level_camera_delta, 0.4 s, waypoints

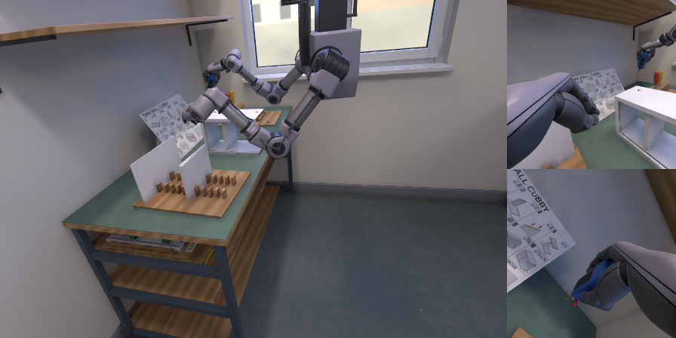R -298 308 1777, -35 87 36, -92 -39 6, 36, tips 15 22 124, 23 72 125, 5 72 125, -13 72 121, -32 67 109. L -278 360 1192, 4 75 66, 75 42 -52, 0, tips 14 -39 123, 20 -48 125, 5 -50 124, -11 -51 122, -37 -88 109. Base. Camera 1417, -5 47 88, 99 11 0

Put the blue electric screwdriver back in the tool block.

R528484635487507471485t504539485i499481495m500487496r500493498l500500500 L500500500t501496499i500497500m500501500r500500500l500500500
